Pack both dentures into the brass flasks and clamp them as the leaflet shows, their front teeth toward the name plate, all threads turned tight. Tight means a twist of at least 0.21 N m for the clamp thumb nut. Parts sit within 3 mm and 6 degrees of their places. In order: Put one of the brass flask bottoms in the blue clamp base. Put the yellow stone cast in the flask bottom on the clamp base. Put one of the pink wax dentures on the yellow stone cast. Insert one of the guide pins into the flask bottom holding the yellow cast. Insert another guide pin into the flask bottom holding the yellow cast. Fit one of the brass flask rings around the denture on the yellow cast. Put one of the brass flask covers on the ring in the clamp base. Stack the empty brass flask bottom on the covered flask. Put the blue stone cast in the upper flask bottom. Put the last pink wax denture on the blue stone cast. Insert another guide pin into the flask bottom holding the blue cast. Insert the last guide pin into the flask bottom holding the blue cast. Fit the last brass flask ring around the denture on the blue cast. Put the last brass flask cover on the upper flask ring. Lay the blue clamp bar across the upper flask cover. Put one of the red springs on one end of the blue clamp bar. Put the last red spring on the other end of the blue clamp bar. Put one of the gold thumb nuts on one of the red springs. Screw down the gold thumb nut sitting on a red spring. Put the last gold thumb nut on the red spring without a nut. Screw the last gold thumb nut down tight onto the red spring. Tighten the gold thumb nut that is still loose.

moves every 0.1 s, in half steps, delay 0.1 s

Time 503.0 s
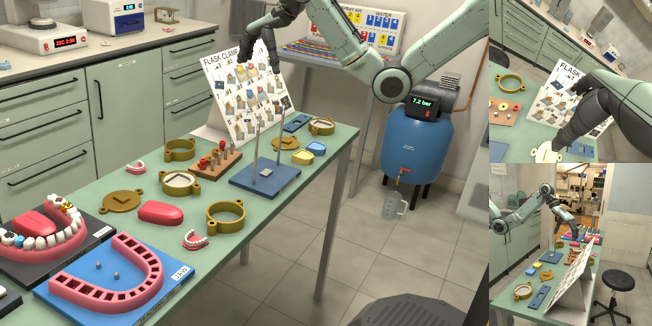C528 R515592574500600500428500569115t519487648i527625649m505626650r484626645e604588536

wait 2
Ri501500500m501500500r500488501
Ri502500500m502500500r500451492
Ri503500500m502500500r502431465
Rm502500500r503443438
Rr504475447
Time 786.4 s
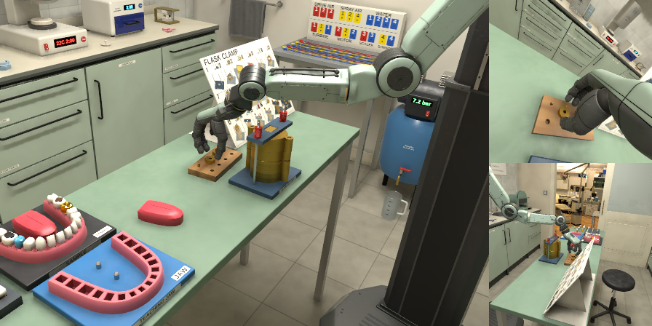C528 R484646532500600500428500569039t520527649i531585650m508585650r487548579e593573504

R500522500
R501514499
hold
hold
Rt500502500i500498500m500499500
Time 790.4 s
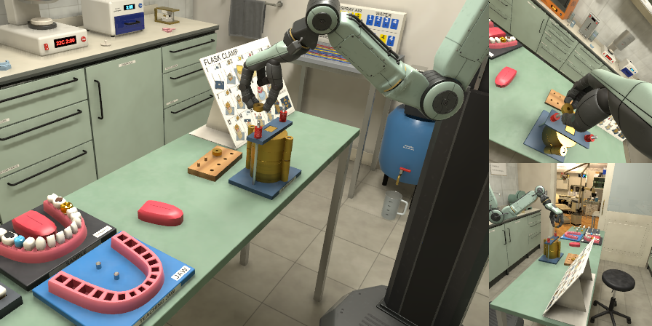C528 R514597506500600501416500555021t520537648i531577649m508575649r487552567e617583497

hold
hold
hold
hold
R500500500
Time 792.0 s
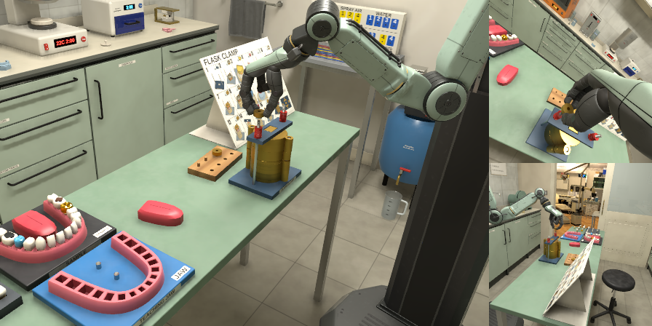C528 R515601506500600500416500555021t520537648i531577649m508575649r487552567e619583497

R501508499
R500506500
R500504500
R500504500
R500504500
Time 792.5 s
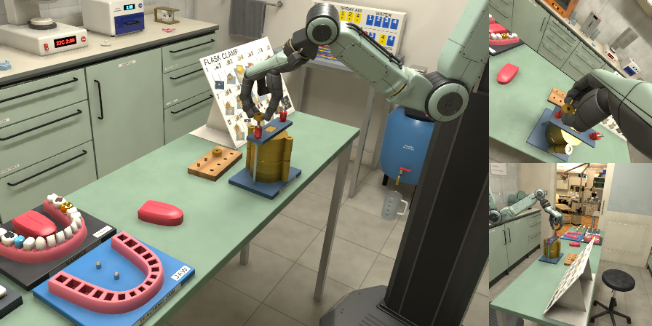C528 R515603505500600500416500555021t520537648i531577649m508575649r487552567e620583497

R500504500
R500508500
R500510500
R501510499
R501510499
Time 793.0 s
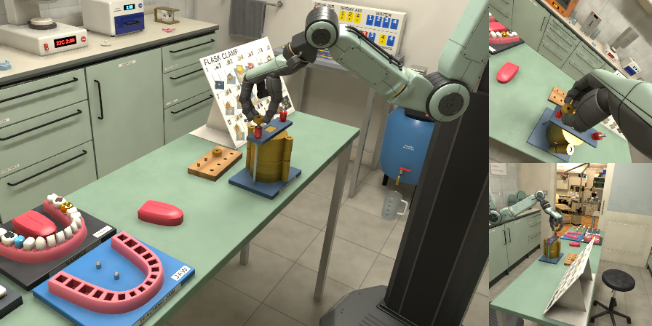C528 R515605505500600500417500555021t520537648i531577649m508575649r487552567e621584497

R500508500
R500506500
Ri499493498m499490496
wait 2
Rt501509498i499497499m500495498
R501500499t501500500i500501500m501500500
Rt500499500m500501500
hold
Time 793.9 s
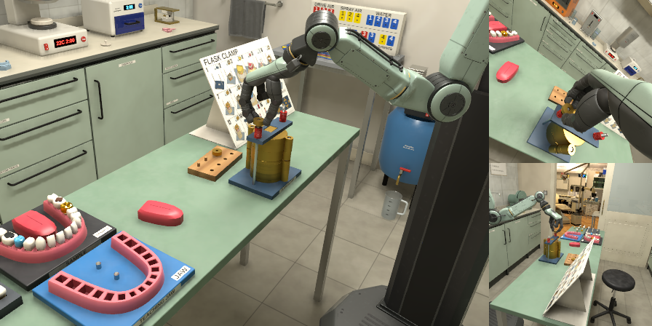C528 R515606506500600500417500555021t520536648i531577649m508576649r487552567e622584497

Rt500499500i500501500m500501500
Rt500499500
Rt500495500i500505500m500505500r500500501
Rt500491500i500509500m500511500r500498505
Rt500492500m500510500r500499506
Rt500495500i500503500m500505500r500499506
Rr500499506
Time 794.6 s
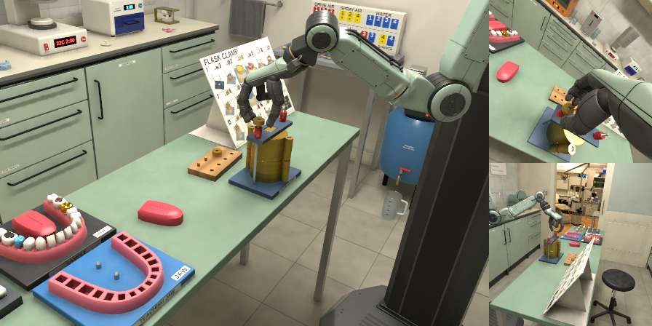C528 R515607505500600500416500555039t520528648i531586650m508586650r487551571e622584497

Rr500498505
Rr500498504
Rr500499502
R497502503
R493510504t500499500
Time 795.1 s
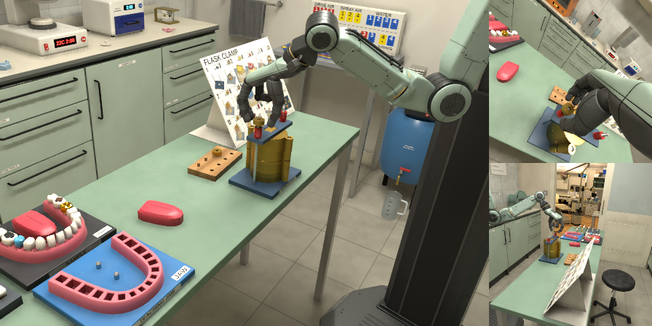C528 R515607505500600500416500555044t519525648i531587650m508588650r487548579e622584497

R491510505
R496506504
hold
hold
hold
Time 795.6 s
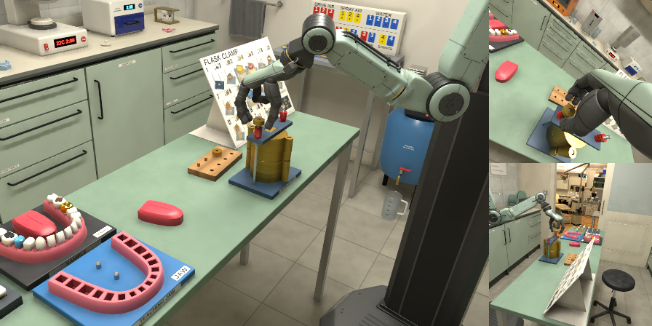C528 R514608506500600500416500555044t519525648i531587650m508588650r487548579e621584497

hold
R496496501
R490494504
R479496497
R468500488
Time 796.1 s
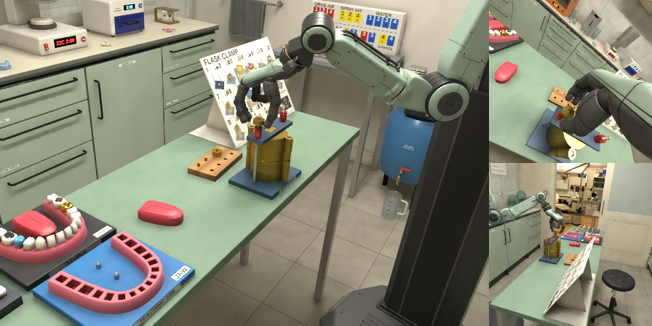C528 R513608506500600500416500555044t519525648i531587650m508588650r487548579e620583497

R461500495
R460500509t501505500
R469500525t501507500
R481500539t499509500
R502500544t496508499
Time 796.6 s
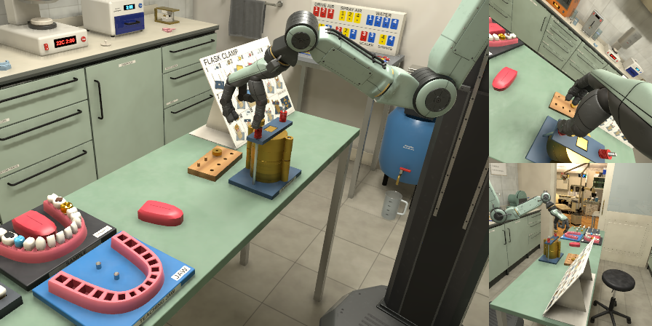C528 R504608507500600500417500555049t523520649i531587650m508588650r487548579e612581497

R520500541t492505499
R538500525t491500499
R546502507t492496500
R542504487t495493501
R530502473t498493501
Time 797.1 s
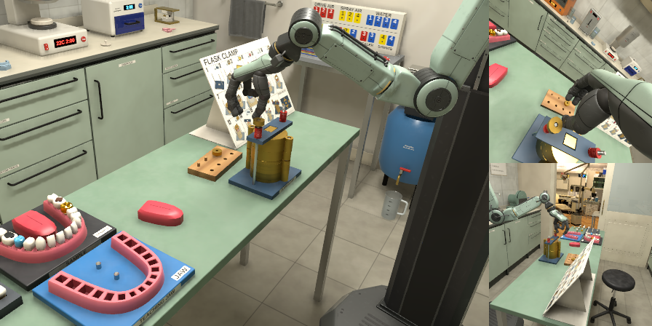C528 R509607515500600500417500555037t517531647i531587650m508588650r487548579e616583499

R512502465t501494501
R496502463
R482500468t504498501
R470500479
R463500495t504502500
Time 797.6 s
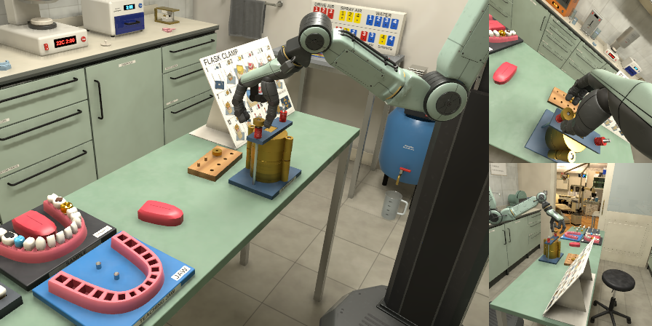C528 R512608507500600500416500555047t515522649i531587650m508588650r487548579e619583497

R464500511t504505499
R470500527t502507499
R481498539t500508499
R502500544t496508499
R520500541t493506499
